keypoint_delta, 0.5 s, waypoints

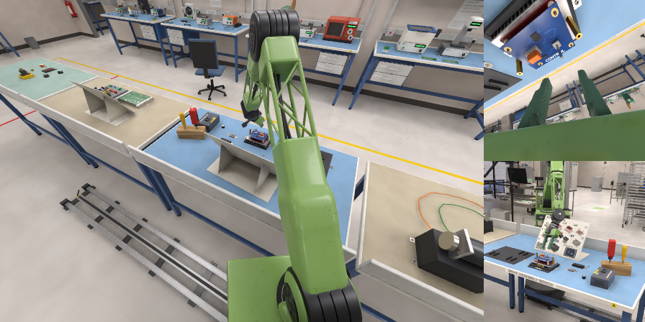R 112 720 996, 28 80 53, -74 -17 65, 48. Base. Camera 852, 0 74 68, 100 0 0

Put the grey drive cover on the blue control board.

R467487592443539436507523473 B500500500
